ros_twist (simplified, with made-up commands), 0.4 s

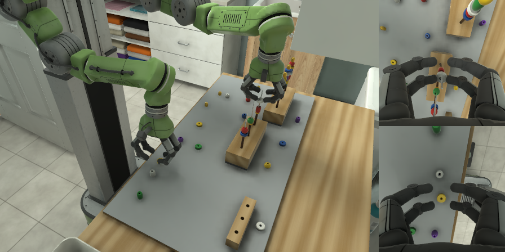R 361 -233 47, 2 -19 -98, -99 -12 0, 27, tips 18 -22 130, 18 22 131, -18 22 130, -18 -21 130. L 570 56 157, -2 19 -98, 99 12 0, 16, tips 18 16 131, 18 -16 130, -18 -16 131, -18 15 130. Base. Camera 713 -689 649, -36 68 -64, 88 47 0

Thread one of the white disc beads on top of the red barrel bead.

right_twist: {linear: {x: 0.000, y: 0.000, z: 0.000}, angular: {x: 0.00, y: 0.00, z: 0.00}}
right_gripper: {position: 0.028}
right_thumb: {thumb_x: 0.000, thumb_y: 0.000, thumb_z: 0.000}
right_index: {index_x: 0.000, index_y: 0.000, index_z: 0.000}
right_middle: {middle_x: 0.000, middle_y: 0.000, middle_z: 0.000}
right_ring: {ring_x: 0.000, ring_y: 0.000, ring_z: 0.000}
left_twist: {linear: {x: -0.001, y: -0.001, z: -0.042}, angular: {x: 0.00, y: 0.00, z: 0.00}}
left_gripper: {position: 0.026}
left_thumb: {thumb_x: 0.000, thumb_y: 0.013, thumb_z: 0.002}
left_index: {index_x: 0.000, index_y: -0.013, index_z: -0.001}
left_middle: {middle_x: 0.000, middle_y: -0.018, middle_z: 0.002}
left_ring: {ring_x: 0.000, ring_y: 0.020, ring_z: 0.002}
cmd_vel: {linear: {x: 0.000, y: 0.000}, angular: {z: 0.000}}
